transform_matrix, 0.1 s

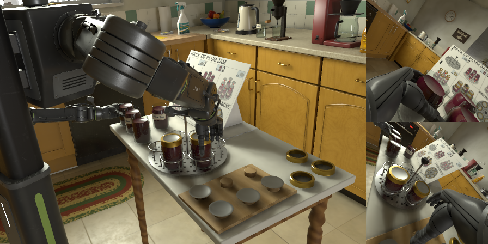R 260 -364 131, 0 0 -100, 91 42 0, 77, tips 13 -6 104, 18 83 105, 3 84 105, -11 84 102, -23 82 89. L 436 189 57, 41 -90 -17, -91 -41 0, 81, tips 13 11 103, 18 -89 104, 3 -90 105, -10 -90 102, -23 -87 86. Base. Camera -354 -848 532, 68 62 -39, 65 -75 -7
right matrix: -0.420 0.907 0.002 0.260 0.907 0.420 0.000 -0.364 -0.001 0.002 -1.000 0.131; gripper: 0.077; thumb: 0.013 -0.006 0.104; index: 0.018 0.083 0.105; middle: 0.003 0.084 0.105; ring: -0.011 0.084 0.102; little: -0.023 0.082 0.089
left matrix: 0.073 -0.911 0.406 0.436 -0.158 -0.413 -0.897 0.189 0.985 0.002 -0.174 0.057; gripper: 0.081; thumb: 0.013 0.011 0.103; index: 0.018 -0.089 0.104; middle: 0.003 -0.090 0.105; ring: -0.010 -0.090 0.102; little: -0.023 -0.087 0.086
base: 0.000 0.000 0.000

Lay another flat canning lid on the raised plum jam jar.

right matrix: -0.273 0.962 0.002 0.200 0.962 0.273 0.000 -0.391 -0.001 0.002 -1.000 0.090; middle: 0.003 0.085 0.105; ring: -0.011 0.085 0.102; little: -0.023 0.083 0.088
left matrix: 0.075 -0.911 0.406 0.436 -0.158 -0.413 -0.897 0.189 0.985 0.003 -0.175 0.057; little: -0.023 -0.088 0.085
